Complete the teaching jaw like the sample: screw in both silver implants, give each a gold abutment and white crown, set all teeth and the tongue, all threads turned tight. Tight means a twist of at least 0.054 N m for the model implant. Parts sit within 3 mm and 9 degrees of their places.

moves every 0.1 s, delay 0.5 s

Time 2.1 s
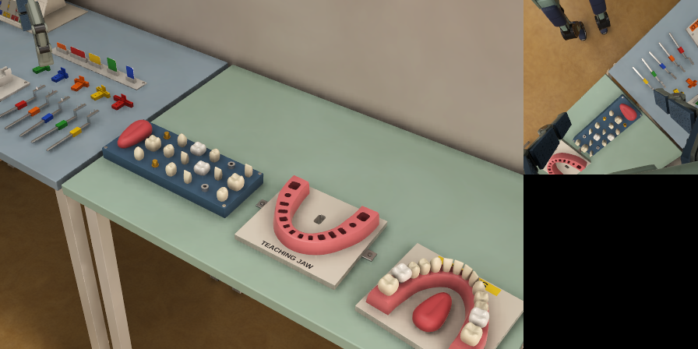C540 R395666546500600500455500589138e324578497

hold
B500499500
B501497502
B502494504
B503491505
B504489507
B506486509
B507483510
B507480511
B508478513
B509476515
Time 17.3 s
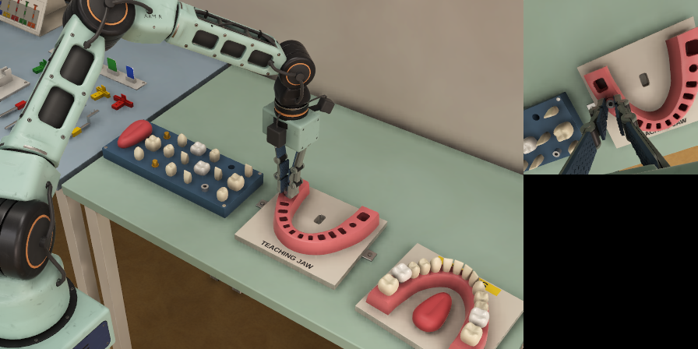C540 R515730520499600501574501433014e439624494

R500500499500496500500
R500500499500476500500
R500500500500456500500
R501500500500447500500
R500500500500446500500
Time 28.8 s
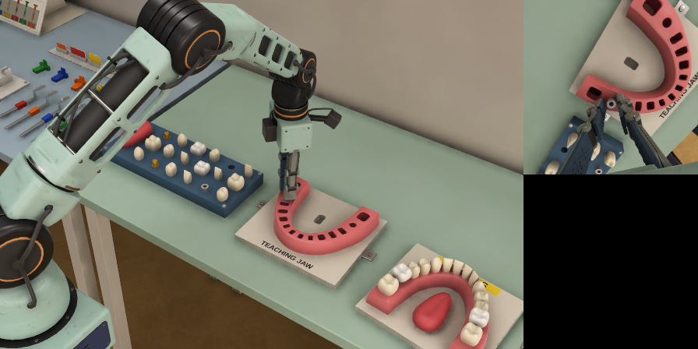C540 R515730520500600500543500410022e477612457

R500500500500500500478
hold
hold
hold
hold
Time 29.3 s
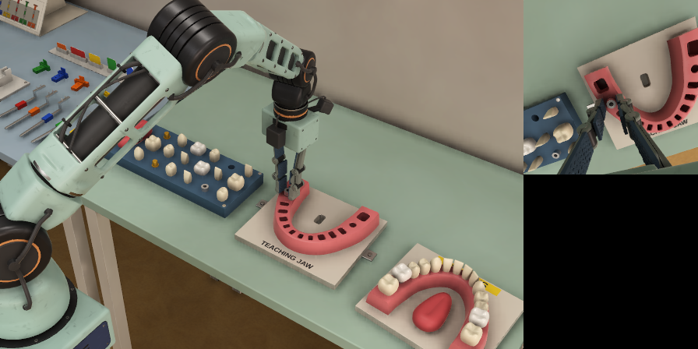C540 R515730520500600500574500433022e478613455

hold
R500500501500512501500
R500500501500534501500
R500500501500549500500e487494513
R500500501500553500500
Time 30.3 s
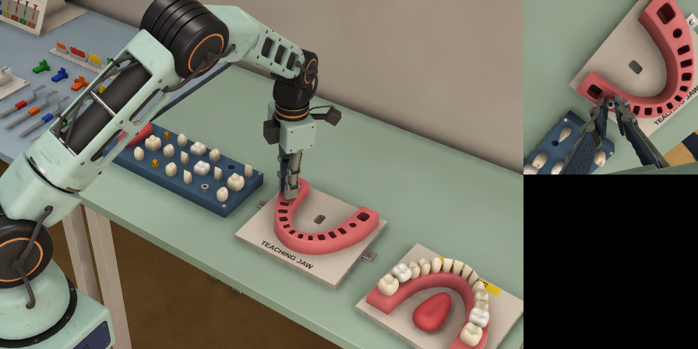C540 R515730520499600500518501402014e474611460

R500500501499554500500
R501500500500554500500
R501500500500553500500
R501500500500554500500
R500500500500554500500
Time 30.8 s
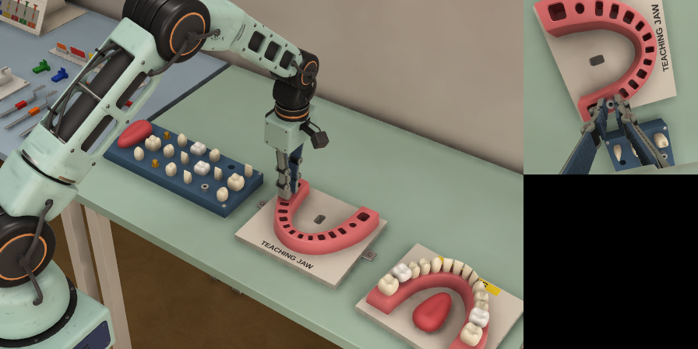C540 R515730520499600500425499434014e468610466

R500500500500554500500e485503515
R500500500499554500500
R500500500499554500500
R500500500500554500500
R500500500500554500500
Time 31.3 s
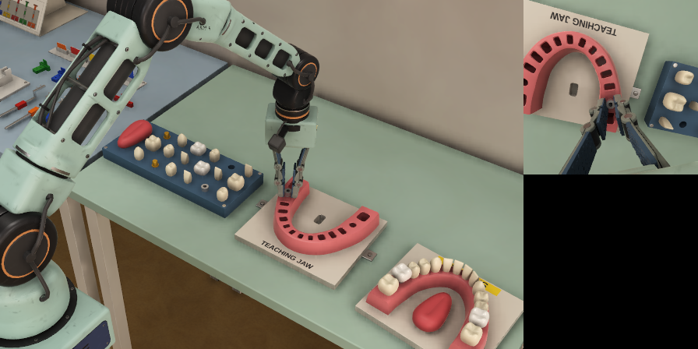C540 R515731520499600501405499530014e462610472

R500500500500553500500
R500500500500553500500
R500500500500554500500
R499500500500554500500
R499500500500553500500
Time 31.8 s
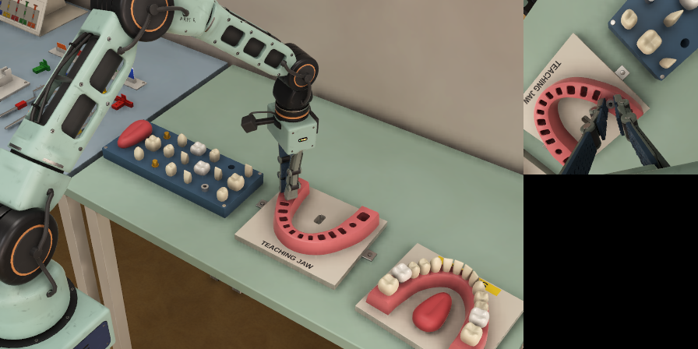C540 R515731520499600501478499597014e454613479

R499500500500554500500
R499500500500554500500
R499500500500554500500
R499500500500554500500e488512513
R499500501500554500500
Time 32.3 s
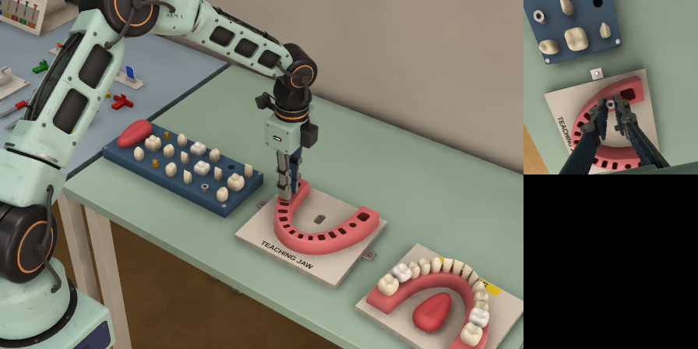C540 R515731520499600501571500570014e448616485

R499500501500554500500
R500500501500553500500
R500500501500554500500
R500500501500542500500
R499500500500521500500
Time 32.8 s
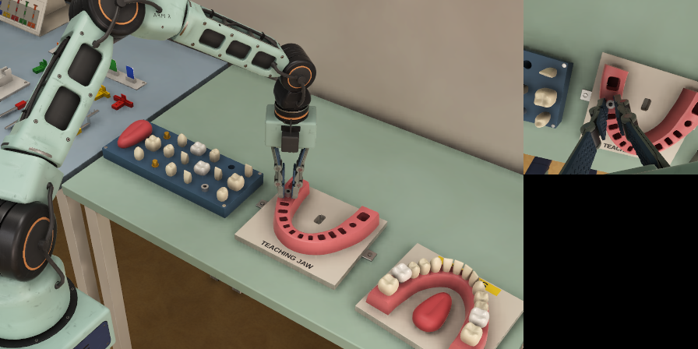C540 R515731520500600501597501474014e442621491

hold
hold
R499500500500500501510
R499500500500500501508
hold
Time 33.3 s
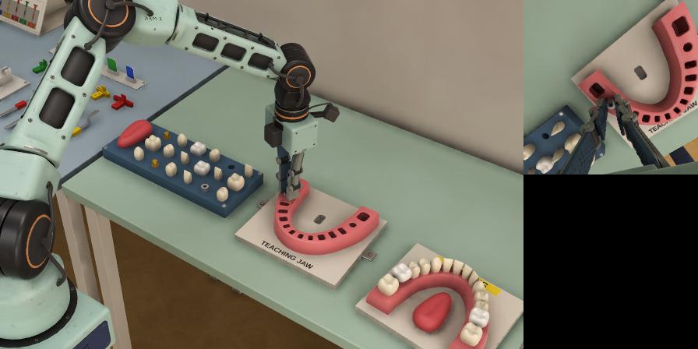C540 R515731520500600501550501413015e439626495

hold
R500499499500499500500
R497491500500493500500
R493483501500485500500
R486483502500469500500
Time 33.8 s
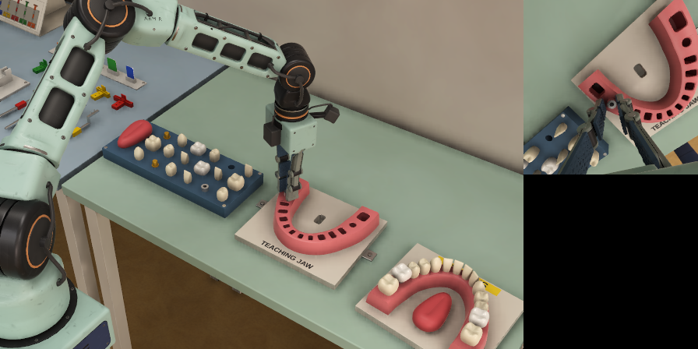C540 R515731521499600501549501413023e439626495

R479490503500454500500e487481492
R475495505500448500500
R475498505499448500500
R476499505500447500500
R475499505500446500500
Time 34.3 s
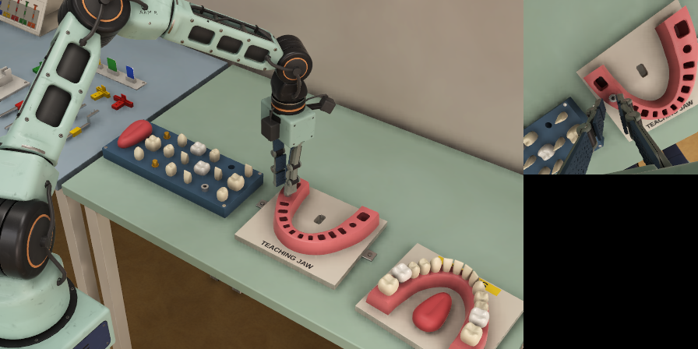C540 R512726521499600501570501428023e437620492

R475499504500447500500
R475500504500447500500
R476500504500447500500
R476500505500447500500
R476500505500447501500
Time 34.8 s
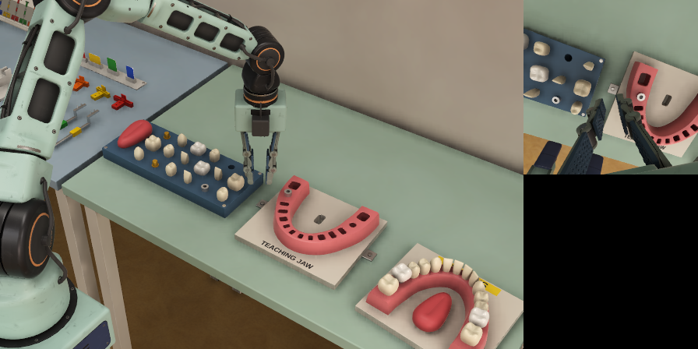C540 R498724523500600501598500521023e432610487

R476500504500447500500
R476501504500447500500
R475503504500448500500e499494494
R481506504500457500500e500497497
R485508503500468500500
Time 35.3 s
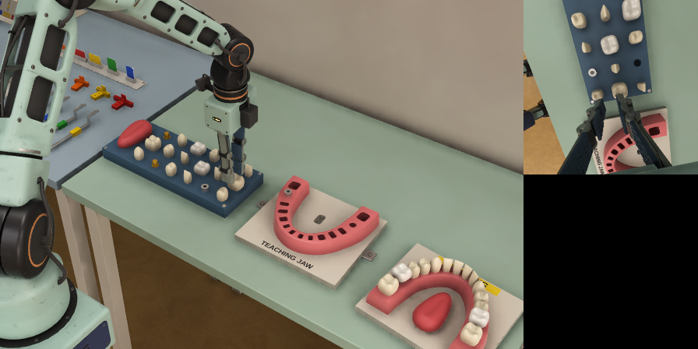C540 R484724526499600501533499594023e431602479

R492505501500483500500
R497502500500495501500
hold
R501500500500500500500
hold
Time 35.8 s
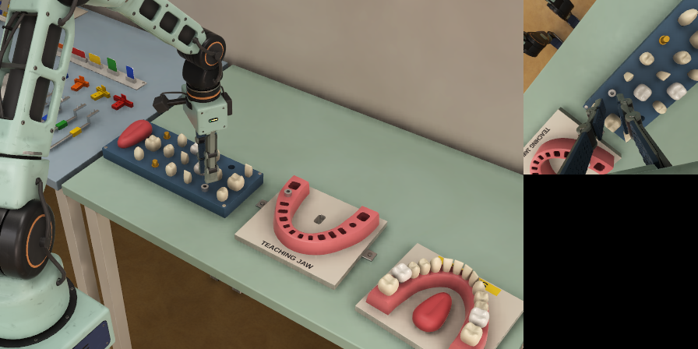C540 R473726528500600501450499587023e431598476

R500501500
R500505500
R500510500
R500514501
R500515500
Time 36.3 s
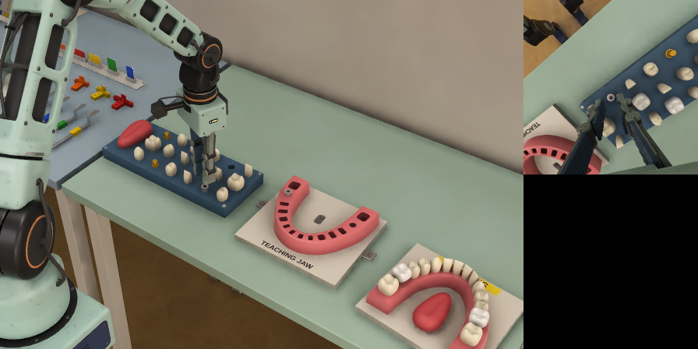C540 R472727528499600501446499584023e432598476

R500513500
R500509500500500500477
R500505500
hold
hold
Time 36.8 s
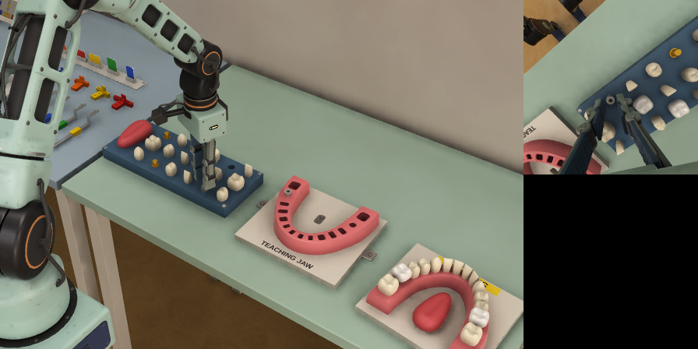C540 R472733528499600501446499584023e433601478

hold
hold
R500498500
R500487500
R501475499500499500500
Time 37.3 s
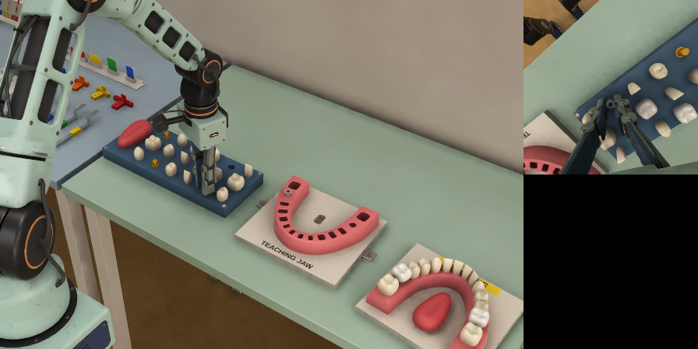C540 R472735528499600501446499584014e434603480

R507466496499491500500
R516465493499480500500
R530476489500465500500
R540489485500453500500
R544497482500447501500
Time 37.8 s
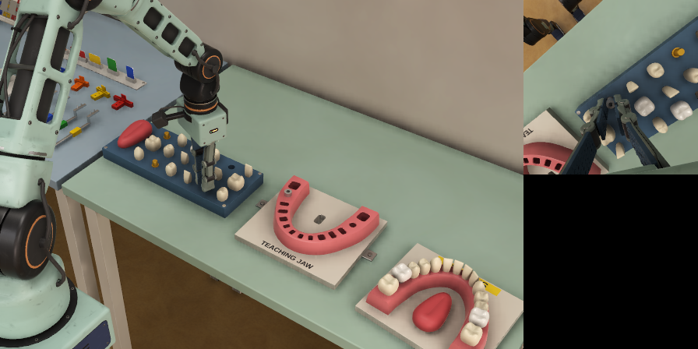C540 R472729528499600501445499584014e432600477

R544499482500446500500
R544500483500446499500
R544501483500445499500
R544501483500446499500
R544500482500446500500e530510485
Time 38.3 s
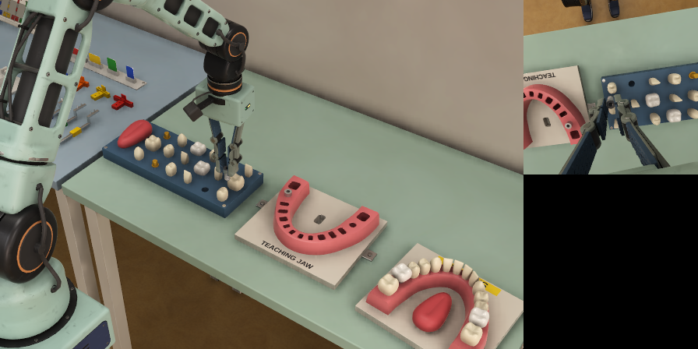C540 R489718521499600500404499528014e444596467

R544500482500446500500e530512485
R544500483500446499500e530513483
R543500483500446499500e530515482
R543501482500445500500e530518482
R543504483500447500500
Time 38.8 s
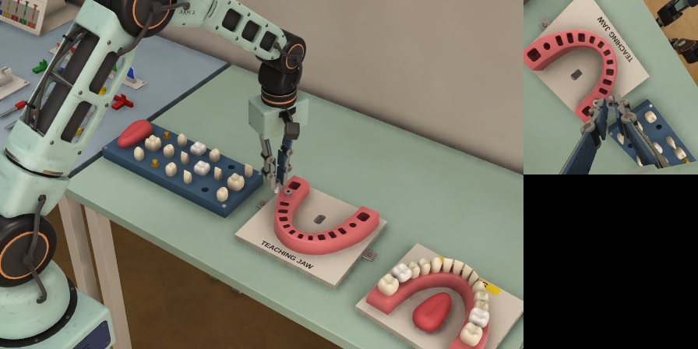C540 R514718512499600500427499432014e462600459

R540507485501451500500
R528511489501465499500
R515513494500480499500
R505508499500491499500
R502503500
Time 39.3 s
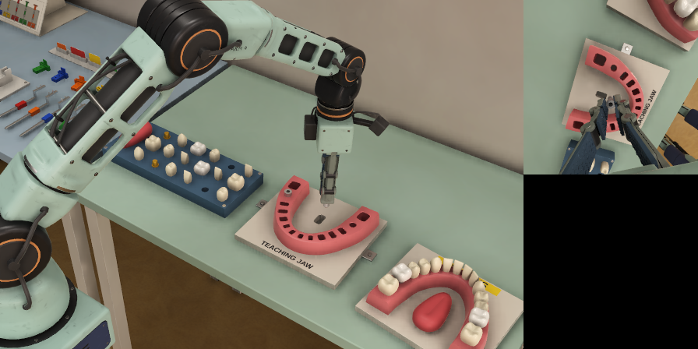C540 R538719502499600500520500402014e479610450

hold
hold
R499502500e504503496
R499505500e505504494
R499507499500499500500e505504496
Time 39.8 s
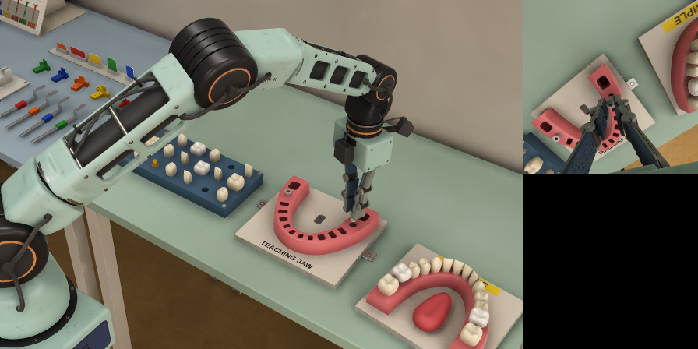C540 R546724499500600500554500416014e486616447

R500508500e506506498
R500509500
R500509500
hold
hold
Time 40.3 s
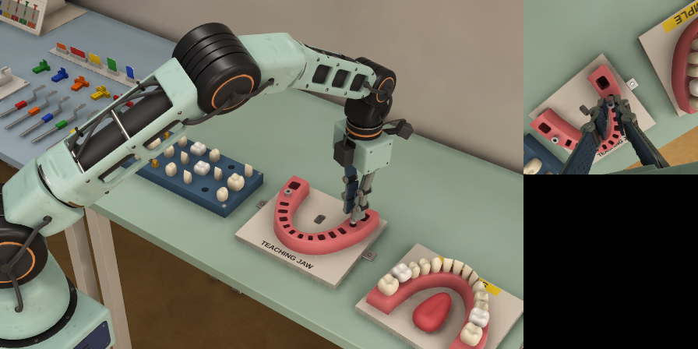C540 R546725499500600500554500416014e487618445

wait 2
R500501501500523500500
R500501501500547501500
R500501501500555500500
R500501501500555500500
R500501501500555500500
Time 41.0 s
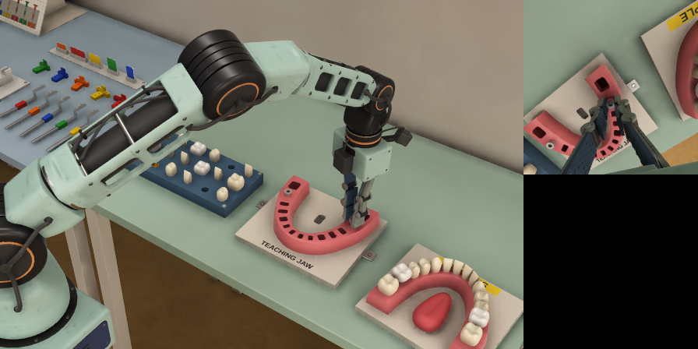C540 R546729499500600500554500416014e488619445

R500501501500554500500
R500501501500555500500
R500501501500555500500
R500501500500555500500
R500501500500554500500
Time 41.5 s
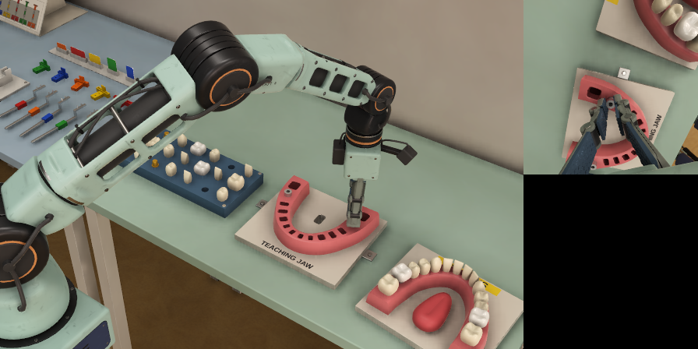C540 R546729499499600500471500404014e485618451

R501501500500554500500
R500501500500555500500
R500501500500555500500
R500501500500555500500
R500501500500555500500
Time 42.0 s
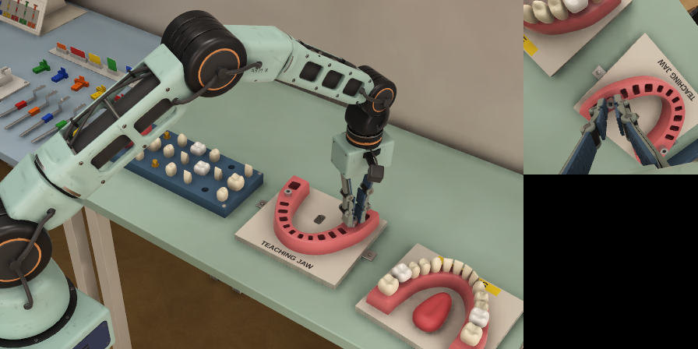C540 R546729499499600501403500477014e481618457

R500501500500555500500
R500501500500555500500
R500501500500555500500
R500501500500555500500
R500501500500554500500
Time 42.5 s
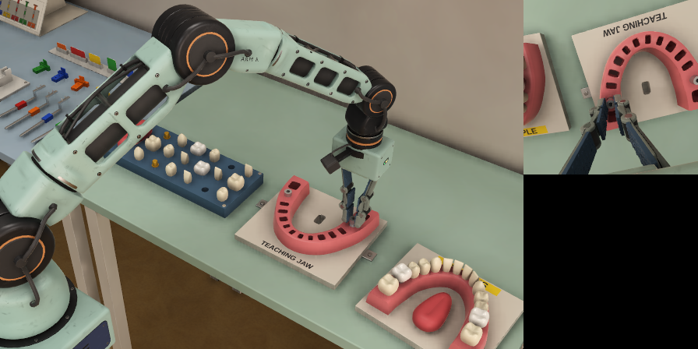C540 R546729499500600501432499573014e477618464

R500501500500555500500e491507515
R500501500500555500500
R499501500500555500500
R499501500500555500500
R499501500500554500500
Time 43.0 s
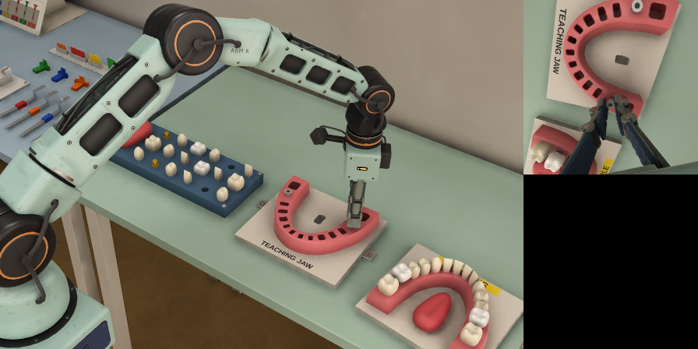C540 R546729499500600501529499596014e473620471

R499501500500555500500
R499501500500555500500
R499501500500555500500
R499501501500554500500
R500500501500551500500
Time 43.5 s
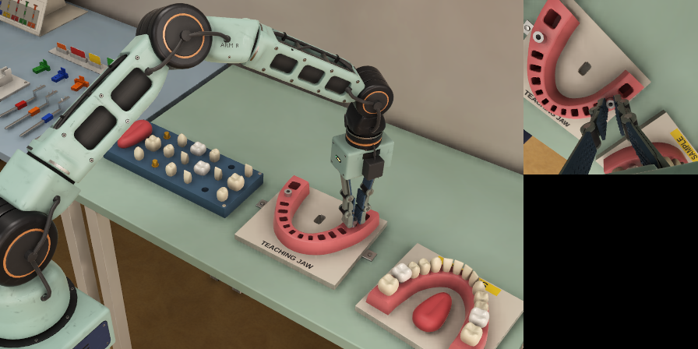C540 R546730499500600501597500522014e469624477

R500500501500532500500
hold
hold
R500500500500500500500
hold
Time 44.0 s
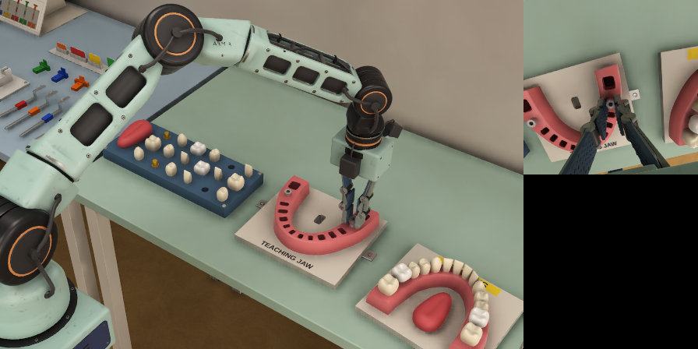C540 R546730499500600500569500427014e466629483

R500500501500500500510
R500500501500500500508
hold
R500500499
R500500499500496500500
R500500499500477500500e501499499
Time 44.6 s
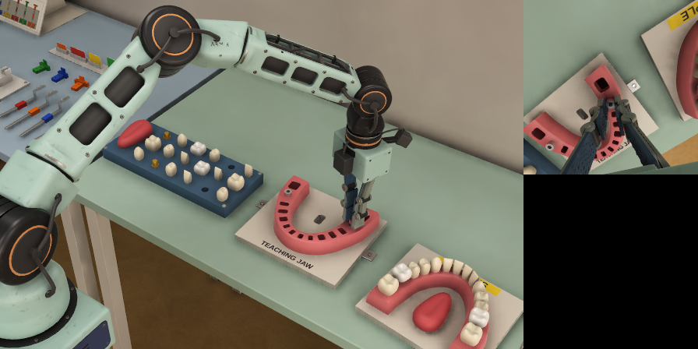C540 R546730499500600500554500416014e465629483

R500500499500456500500
R500500500500447500500
R500500499500445500500
R500500500500445500500
R500500500500445500500
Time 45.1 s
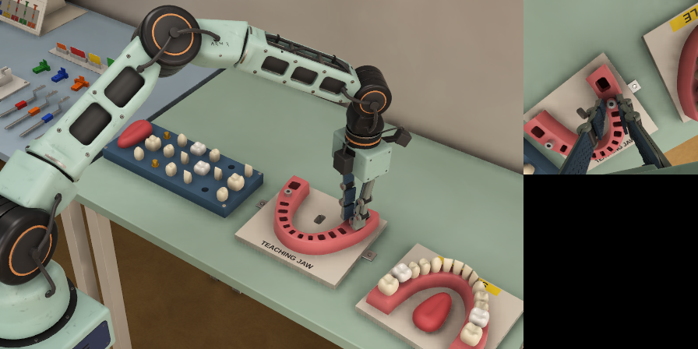C540 R546730499500600500566500425022e466629483

R501500500500445500500
R501500499500445500500
R500500500500445500500
R500499500500445500500
R500500500500446501500
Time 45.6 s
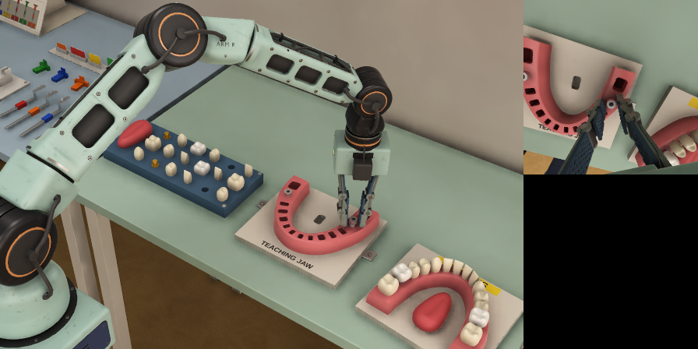C540 R546730499500600501598500518022e469624477

R501500500500445500500
R501500500500445500500e506497491
R500500500500445500500
R499501501500445500500
R500500500500446500500
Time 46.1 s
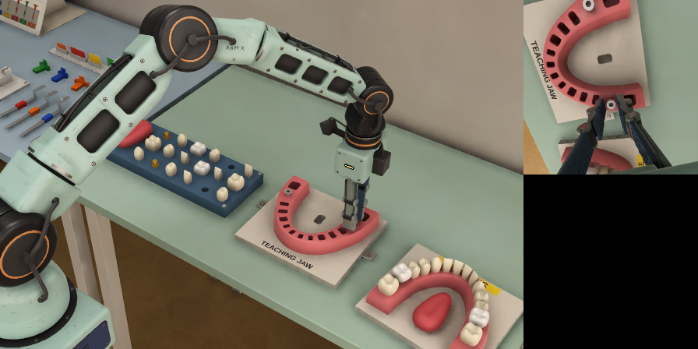C540 R546730499499600501534500594022e473620470

R500499500500445500500
R500499500500445500500
R500500500500445500500
R500501501500446500500
R500501501500446500500
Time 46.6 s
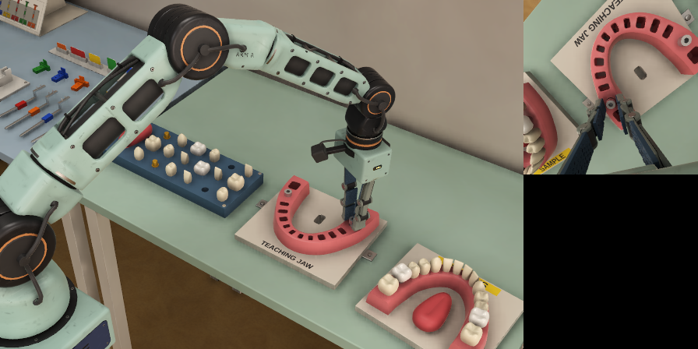C540 R546730499500600501435499576022e477618464

R500500500500445500500
R500500499500445500500
R499500500500445500500
R499500500500446500500
R500500500500445500500
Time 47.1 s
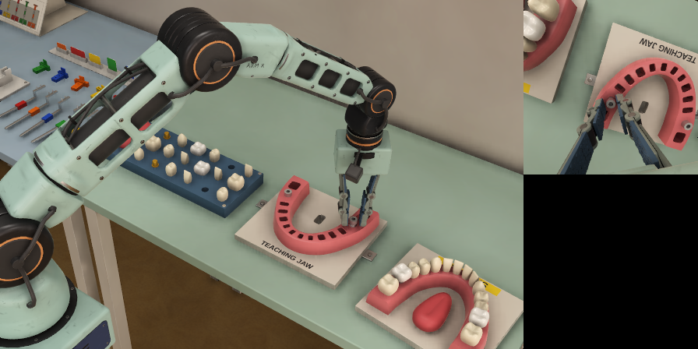C540 R546730499500600501402500482022e481618457

R500500500500445500500
R500500500500445500500
R499500499500446500500
R499500500500449500500
R500500500500468500500
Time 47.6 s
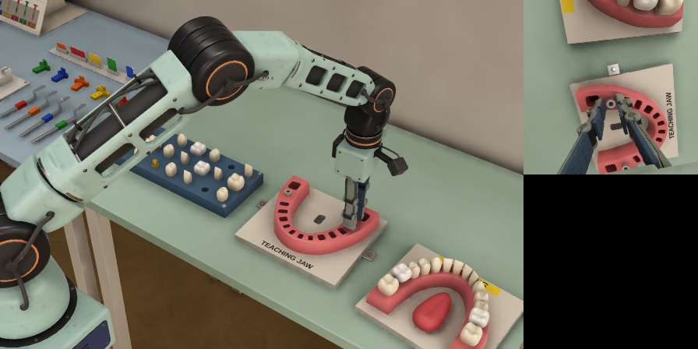C540 R546729499500600500466500406022e486619450

R500501500500489500500
hold
R500500500
R501500500500501500478
hold
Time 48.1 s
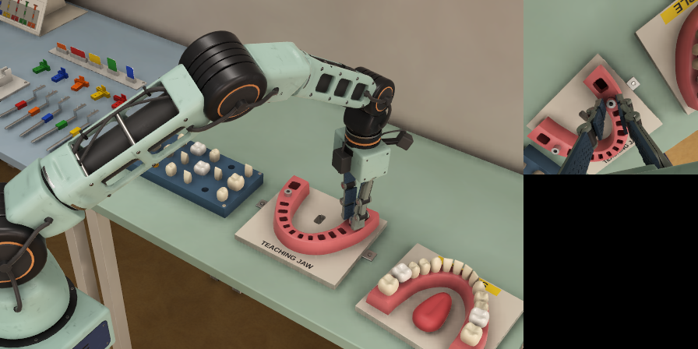C540 R546729499500600500553500415022e489620444

R500500500
hold
hold
hold
R499499500500504500500
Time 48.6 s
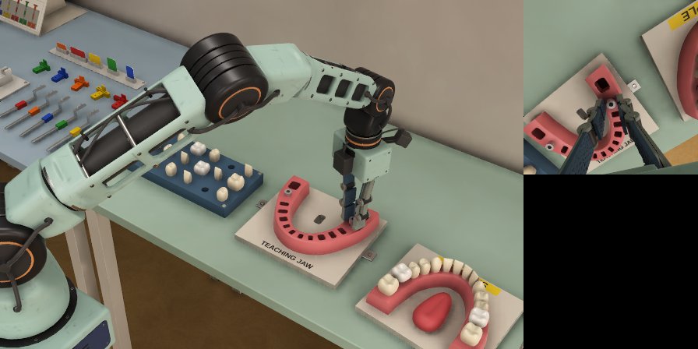C540 R546730499500600500554500416014e489620444

R499500500500523500500e495497508
R499500501500543500500
R500500501500553500500
R500500501500555500500
R500500501500555500500
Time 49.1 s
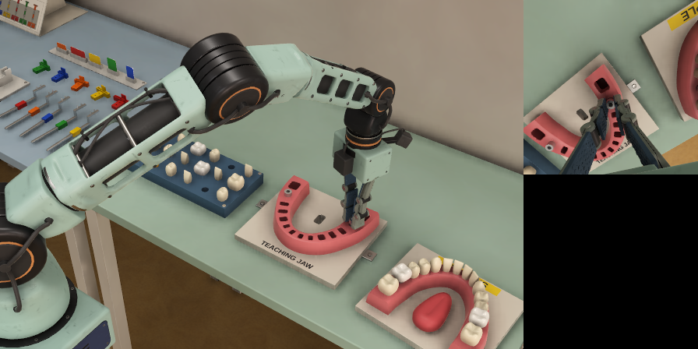C540 R546730499500600500552500414014e489620444

R500500501500555500500
R500500501500556500500
R500500501500555500500
R500500501500555500500
R500500501500555500500
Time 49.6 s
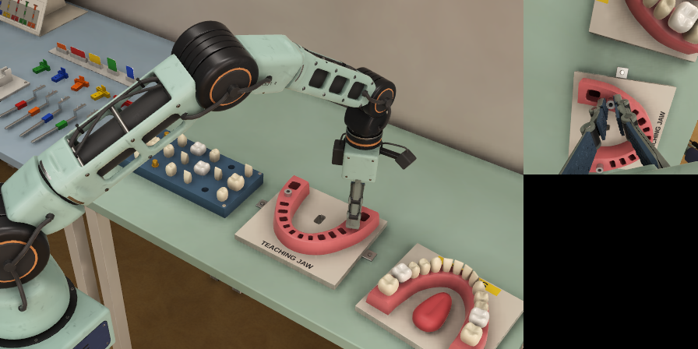C540 R546730499500600500461500408014e485619451

R500500500500555500500
R500500500500555500500
R500500500500554500500
R500500500500554500500
R500500500500555500500
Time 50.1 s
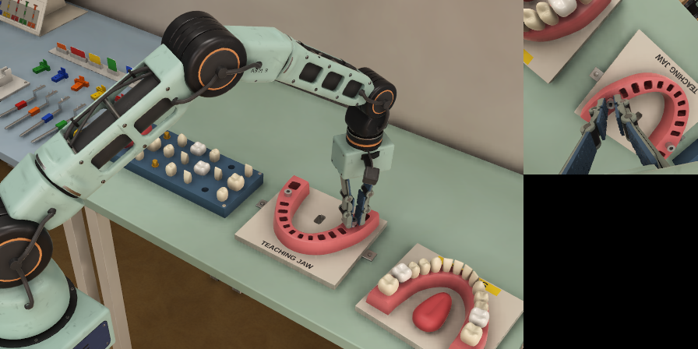C540 R546730499499600500401499488014e481618458

R500500500500555500500
R500500500500554500500
R500500500500555500500e491505515
R500500500500554500500
R500500500500554500500
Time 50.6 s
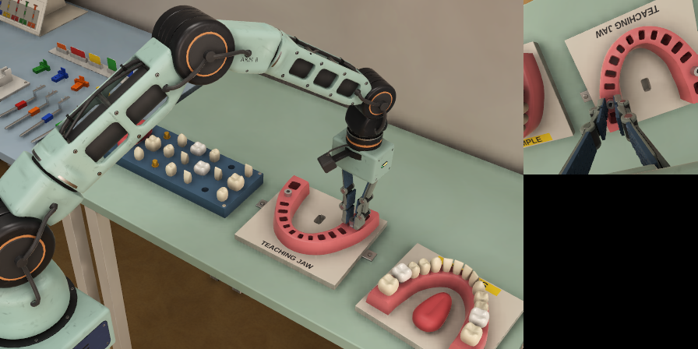C540 R546730499499600501440499580014e477619464

R500500500500555500500
R500500500500555500500
R500500500500555500500
R500500500499555500500
R499500500499555500500
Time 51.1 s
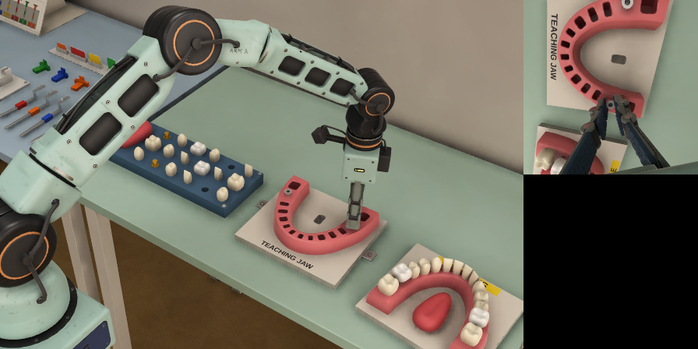C540 R546730499499600501539499592014e473621471

R499500500500555500500
R499500500500555500500
R499500500500555500500
R499500500500555500500
R499500500499550500500e494512512
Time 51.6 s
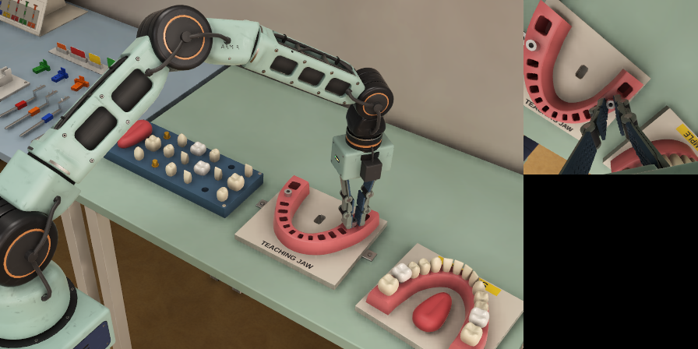C540 R546731499500600500599500512014e469625478

R499499501499531500500
R499499500500511500500
hold
hold
R499499500500500500510
